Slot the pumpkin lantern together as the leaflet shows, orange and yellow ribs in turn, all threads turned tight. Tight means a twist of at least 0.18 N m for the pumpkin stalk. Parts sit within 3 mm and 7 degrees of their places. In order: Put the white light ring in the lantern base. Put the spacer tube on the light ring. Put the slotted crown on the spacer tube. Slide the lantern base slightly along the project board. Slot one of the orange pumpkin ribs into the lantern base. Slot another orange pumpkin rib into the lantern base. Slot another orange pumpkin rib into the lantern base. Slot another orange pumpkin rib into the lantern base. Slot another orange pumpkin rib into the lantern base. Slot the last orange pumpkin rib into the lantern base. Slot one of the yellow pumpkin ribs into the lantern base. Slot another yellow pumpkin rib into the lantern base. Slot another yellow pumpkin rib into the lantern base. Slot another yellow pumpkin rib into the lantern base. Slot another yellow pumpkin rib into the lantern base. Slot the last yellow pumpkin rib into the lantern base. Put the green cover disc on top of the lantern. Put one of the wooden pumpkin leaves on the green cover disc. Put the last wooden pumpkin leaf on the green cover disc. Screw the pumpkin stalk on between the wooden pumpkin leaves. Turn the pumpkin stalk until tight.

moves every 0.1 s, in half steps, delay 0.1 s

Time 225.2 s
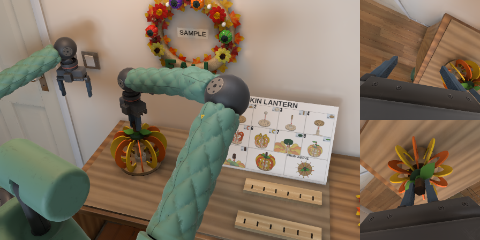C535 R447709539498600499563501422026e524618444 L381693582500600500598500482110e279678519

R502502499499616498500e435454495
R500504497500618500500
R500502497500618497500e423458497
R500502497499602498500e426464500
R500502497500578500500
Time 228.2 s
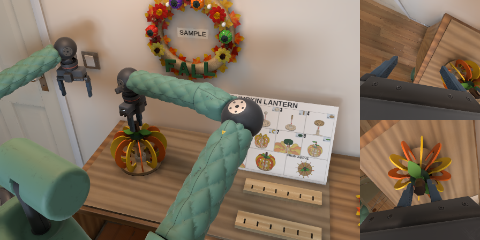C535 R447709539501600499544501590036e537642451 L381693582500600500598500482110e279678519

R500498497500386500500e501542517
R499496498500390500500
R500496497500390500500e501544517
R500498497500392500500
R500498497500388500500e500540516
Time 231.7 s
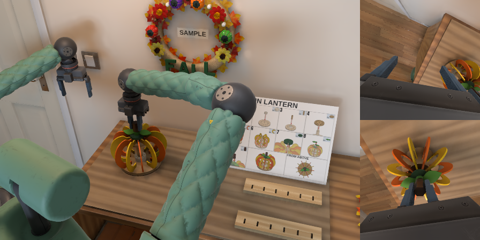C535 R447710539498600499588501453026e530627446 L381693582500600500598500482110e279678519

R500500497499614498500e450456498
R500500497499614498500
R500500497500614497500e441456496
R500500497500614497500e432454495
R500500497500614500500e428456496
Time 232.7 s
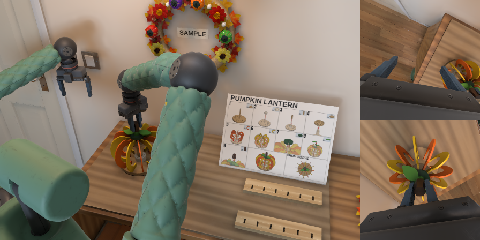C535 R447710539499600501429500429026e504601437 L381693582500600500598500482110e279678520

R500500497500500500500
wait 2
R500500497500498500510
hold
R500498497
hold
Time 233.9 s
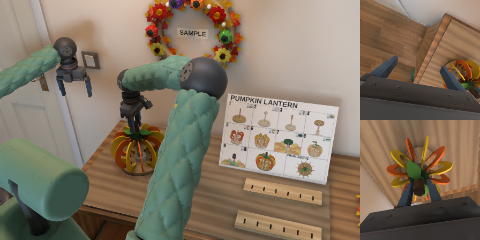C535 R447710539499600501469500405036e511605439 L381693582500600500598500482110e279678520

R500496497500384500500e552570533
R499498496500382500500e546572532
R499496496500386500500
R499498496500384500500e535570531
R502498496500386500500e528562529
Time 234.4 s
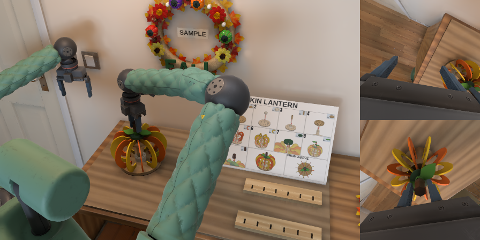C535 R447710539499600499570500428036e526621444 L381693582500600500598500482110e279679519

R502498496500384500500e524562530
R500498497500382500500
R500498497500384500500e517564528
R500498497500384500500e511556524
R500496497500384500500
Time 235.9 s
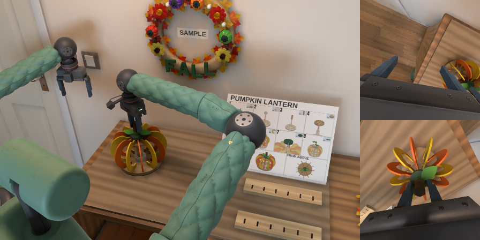C535 R447710539501600501426501568036e541656454 L381693582500600500598500482110e279678519

R500498497500390500500e498540514
R500498497500392500500e496532514
R500498497500404500500
R500496497500430500464e493524511
R500496497500458500500
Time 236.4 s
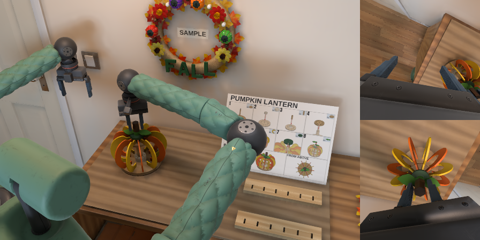C535 R447710539500600501402501478036e542664456 L381693582500600500598500482110e279678519

R499496496500484500500
hold
R500496497
R500498497501528502500
R500500497501574502500e491490505
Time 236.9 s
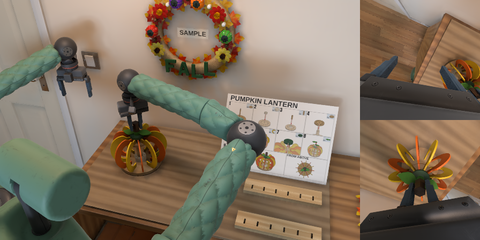C535 R447710539500600501405501468027e542665456 L381693582500600500598500482110e279679519

R500500497500602500500
R500502497500608500500e485480504
R500502497500608500500
R500502497500612500500e485482504
R500502497500612500500
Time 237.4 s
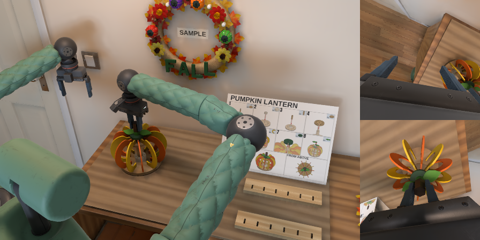C535 R447710539501600501419500559027e542659454 L381693582500600500598500482110e279679519

R500504497500610500500e484478502
R500502497500608500500
R500502497500610500500e482476504
R500502497500610500500
R500502497500612500500e480470500
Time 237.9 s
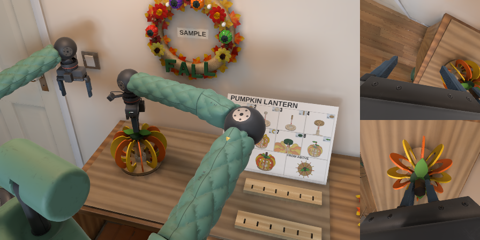C535 R447710539501600500509500600027e540650453 L381693582500600500598500482110e279678519

R500502497500612500500
R500502497500614500500e477470500
R500502497500614500500
R500502497500616500500e473466501
R500502497499616498500
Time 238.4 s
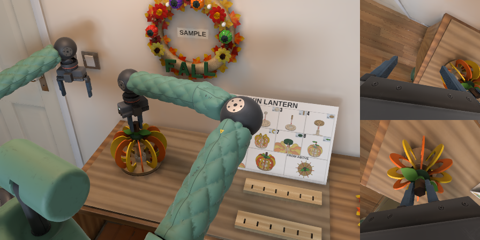C535 R447710539500600499592501540027e537640450 L381693582500600500598500482110e279679519

R500502497499614498500e469462499
R500502497500616500500
R500502497502616499500e462458497
R500502497502618499500e456454496
R500502497500616500500e452456497
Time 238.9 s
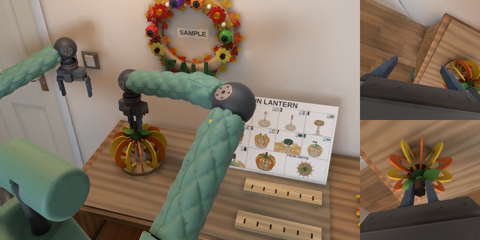C535 R447710539499600499578501438027e530627446 L381693582500600500598500482110e279678519

R500502497500616500500
R500502497499616498500e445456498
R500502497499618498500
R500502497500616500500e431454496
R500502497502612499500
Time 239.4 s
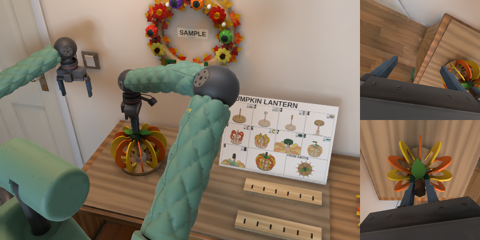C535 R447710539498600500480500402027e518612442 L381693582500600500598500482110e279678519

R500502497500588497500
R500500497499562498500e454484506
R500500497500532500500
hold
hold
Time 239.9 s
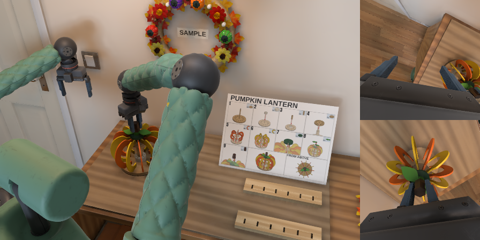C535 R447711539499600501428500430027e506602438 L381693582500600500598500482110e279678520

hold
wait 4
R500500497502500499510
R500500497502500499509
hold
hold
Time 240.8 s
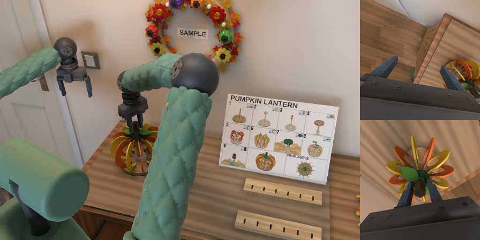C535 R447711539500600501428501431036e505602438 L381693582500600500598500482110e279678520

R501494494500496500528
R501494494500482500500
R500498497500460500500
R502514499500432500500e539552533
R502530499500410500500e548568541
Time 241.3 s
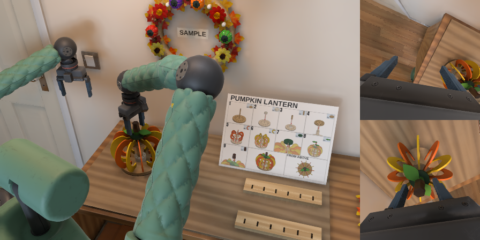C535 R447711539500600501444501417064e508604439 L381693582500600500598500482110e279678520

R500526497500412500500e544566537
R499508496501424502500e535554528
R499496496500432500500e529546523
R499496496500438500500
R500498497500450500500e517540522
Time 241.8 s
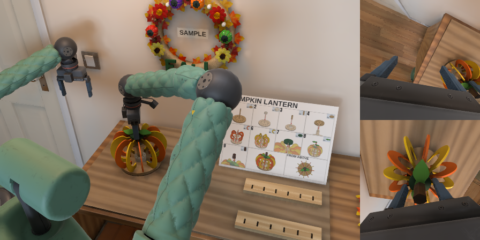C535 R447715539499600500516501401064e520615444 L381693582500600500598500482110e279678519

R503496498500466500500
R500490497500480500500
R500486497500490500500
R499486496500478500500
R499492496500456500500e509532518
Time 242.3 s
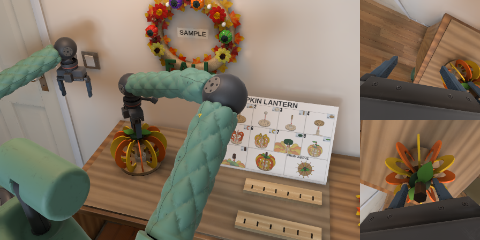C535 R447714539499600500540500408064e524620445 L381693582500600500598500482110e279678519

R502498496500444500500e512538521
R503498498500442500500
R500496497500452500500
R500496497500466500500e501526517
R499486496500484500500
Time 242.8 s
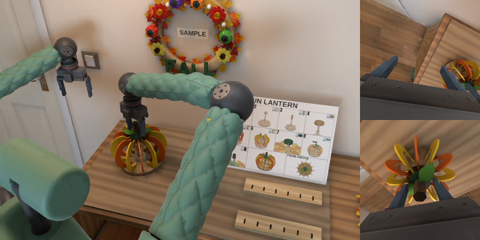C535 R447714539499600499577500437064e529626446 L381693582500600500598500482110e279678519

R499476496500490500472
R500480497500456500500
R500490497500412500500e516550523
R503498498500390500500e517558525
R503498498500382500500e515560526
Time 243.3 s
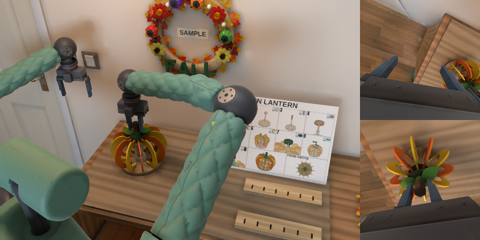C535 R447710539500600499598500480036e532630447 L381693582500600500598500482110e279678519

R500498497500384500500e513560526
R500496497500382500500e510558525
R500498497500386500500e507554522
R500498497500388500500
R500498497500388500500e503548520
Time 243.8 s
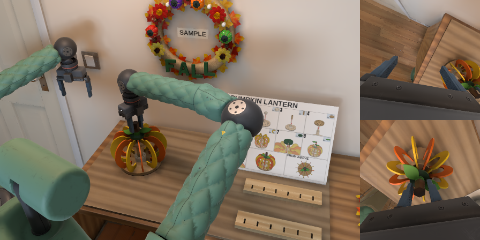C535 R447710539500600499563500577036e537643451 L381693582500600500598500482110e279678519

R500498497500388500500
R500496497500386500500e501542517
R500498497500388500500
R500496497502390499500e500538516
R499498496500388500500
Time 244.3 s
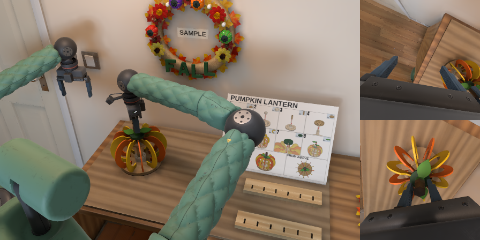C535 R447711539501600500465501594036e540653453 L381693582500600500598500482110e279679519

R500496497500390500500e498538514
R499498498500388500500
R499496498500388500500e496534514
R500498497500388500500
R500498497501400502500e497532512
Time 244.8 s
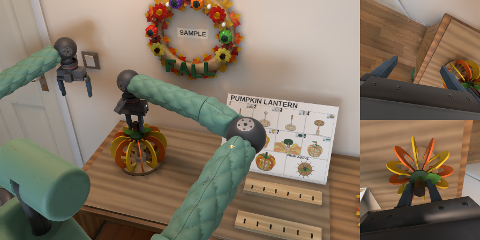C535 R447710540501600501401501516036e542661455 L381693582500600500598500482110e279679519

R499498496500422500500
R499496496500448500464
R500498497500476500500
hold
hold
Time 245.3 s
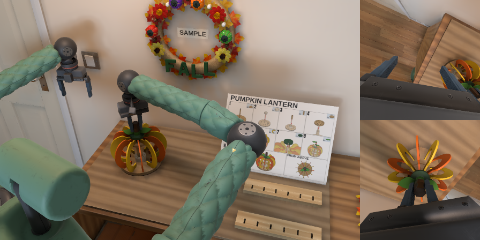C535 R447711539500600501407500464025e543666456 L381693582500600500598500482110e279678519

R500496497500518500500
R500498497500560500500e491494505
R500500497500596500500e488480501
R500502497500610500500
R500504497502610499500e490486503
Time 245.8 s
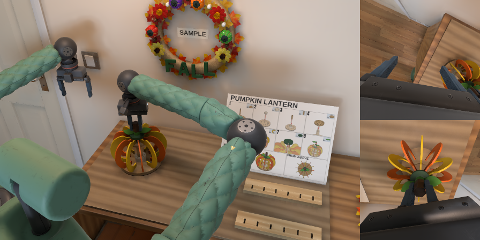C535 R447711539500600501401500513025e542663455 L381693582500600500598500482110e279678519

R500504497502612499500e487480503
R500504497500614500500
R500504497500612500500e487482503
R500504497500612500500
R499504496500612500500e484478502
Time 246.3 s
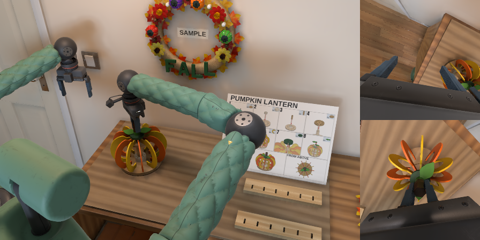C535 R447711539501600500462500592025e541655454 L381693582500600500598500482110e279678519

R500504497500612500500
R500504497500610500500e481476502
R500504497500612500500
R500504497500612500500e480472500
R500504497500614500500
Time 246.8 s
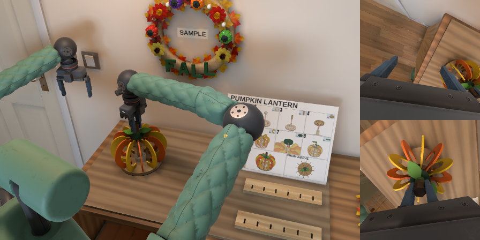C535 R447711539500600499561501580025e539647452 L381693582500600500598500482110e279679519

R500504497500612500500e476468501
R500504497500600500500
R500504497500580500500
R500504497499552498500e481490508
R500504497499524498500
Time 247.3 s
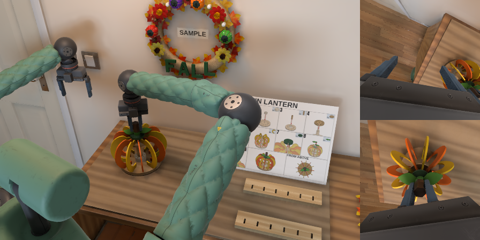C535 R447711539499600499600501504025e535637449 L381693582500600500598500482110e279678519

hold
hold
R500506497500528500500
R500506497500550500500e482492506
R500506497500538500500
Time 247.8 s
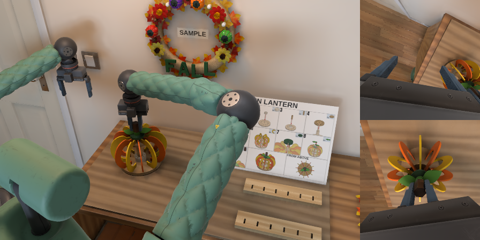C535 R447711539499600499599501484025e534634449 L381693582500600500598500482110e279678519

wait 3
R500502497500500500525
R500500497
hold
R500496497
R500476497
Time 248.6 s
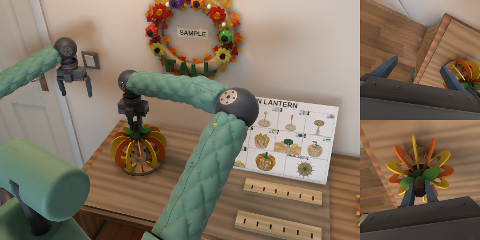C535 R447711539499600499596501474025e533632448 L381693582500600500598500482110e279678519

R499450493
R493422475e490470487
R486412450
R475430420
R469452402e508466468
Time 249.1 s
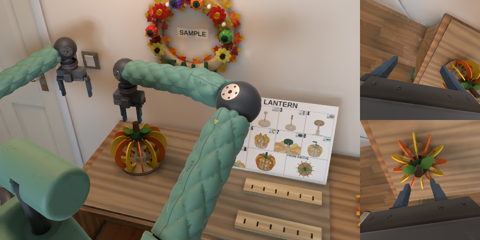C535 R445695532499600499596501474050e533625443 L381693581500600500598500482110e279678519

R470466404e505468471
R473472414e503476478
R480480432
R483482450
R490490472
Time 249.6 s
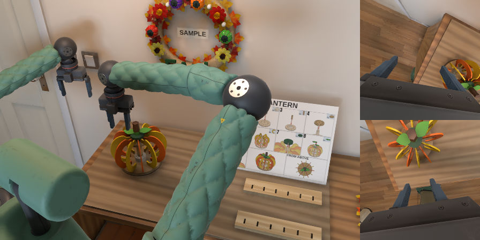C535 R438688510499600499596500474050e536615432 L381693582500600500598500482110e279678519

hold
hold
hold
hold
hold
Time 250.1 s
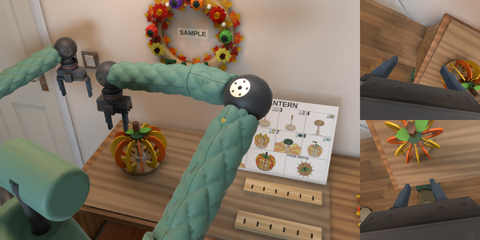C535 R437687508499600499597501474050e536614431 L381693582500600500598500482110e279678519

hold
hold
hold
hold
hold
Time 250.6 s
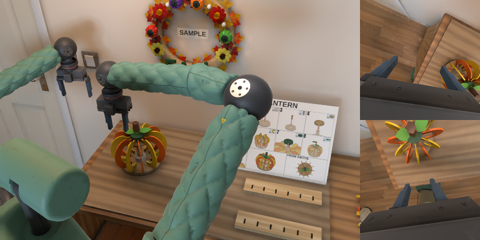C535 R437687508499600499597501474050e536614431 L381693582500600500598500482110e279678519

hold
hold
hold
hold
hold
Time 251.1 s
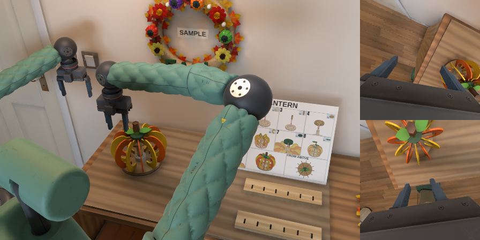C535 R437687508499600499597501474050e536614431 L381693582500600500598500482110e279678519

done
